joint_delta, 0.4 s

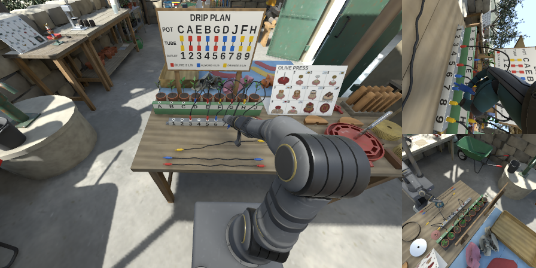R joints 10 6 7 128 -59 -17 0, 529 18 969, 54 -31 -78, 62 78 12, 1, tips 15 29 89, 16 47 92, 5 38 53. Torso joints 523. Base. Head 1 50. Camera 16 160 1490, 64 1 -77, 2 -100 0

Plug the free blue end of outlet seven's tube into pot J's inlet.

R608544397469385373375499t501507498i501492496m500500499 B500500500
